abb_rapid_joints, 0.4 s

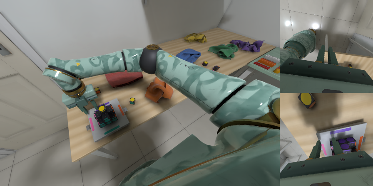R joints 99 1 -90 77 -126 109 41, 503 59 51, -11 0 -99, 0 -100 0, 36. L joints 90 75 -52 136 158 -140 22, 373 312 182, -1 0 -100, 100 -8 -1, 12. Torso joints 186. Base. Head -30 52. Camera 203 -37 450, 53 -31 -79, -50 -87 0
T_ROB_R: MoveAbsJ [99.4,0.5,-89.7,76.7,-125.6,109.5,40.7], vmax, fine, tool0;
T_ROB_R: g_MoveTo 36.0;
T_ROB_L: MoveAbsJ [90.3,74.9,-52.2,136.0,158.4,-140.0,21.6], vmax, fine, tool0;
T_ROB_L: g_MoveTo 12.0;
Set_torso [186.3];
Set_base [0.0,0.0,0.0];
Set_head [-29.9,52.1];

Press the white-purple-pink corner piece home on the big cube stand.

T_ROB_R: MoveAbsJ [100.4,2.6,-89.9,89.0,-130.5,108.7,51.2], vmax, fine, tool0;
Set_base [-0.2,0.0,0.0];
